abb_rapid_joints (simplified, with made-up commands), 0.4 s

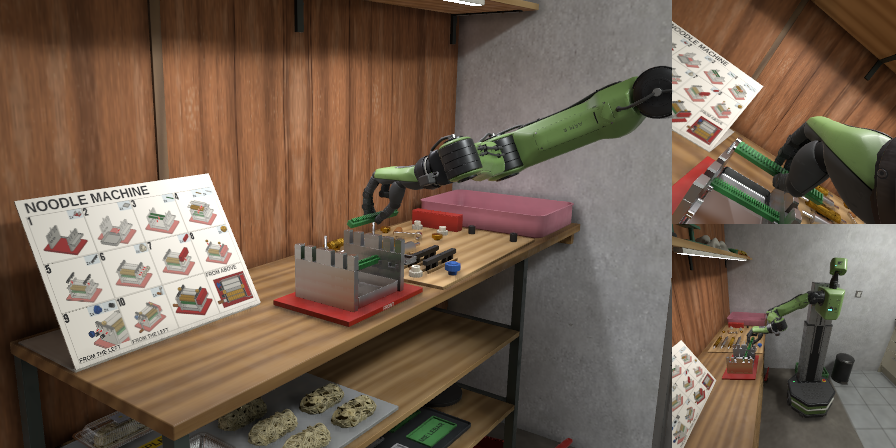R joints 3 65 102 -109 91, 384 -631 197, -5 -46 -89, -10 -88 46, 9, tips 15 34 124, 24 58 125, 6 58 125, -10 43 56. Torso joints 697. Base. Camera 1513 43 469, -81 -55 -22, -56 83 0
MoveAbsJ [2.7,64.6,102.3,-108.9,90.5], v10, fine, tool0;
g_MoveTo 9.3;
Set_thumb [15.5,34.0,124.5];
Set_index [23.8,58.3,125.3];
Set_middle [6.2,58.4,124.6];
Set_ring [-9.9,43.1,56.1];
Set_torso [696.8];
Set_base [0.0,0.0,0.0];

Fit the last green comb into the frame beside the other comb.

MoveAbsJ [1.7,63.9,101.6,-107.4,91.3], v20, fine, tool0;
g_MoveTo 0.0;
Set_thumb [17.2,47.6,120.1];
Set_index [22.0,50.7,122.8];
Set_middle [5.8,52.3,121.7];
Set_ring [-9.8,43.2,56.1];
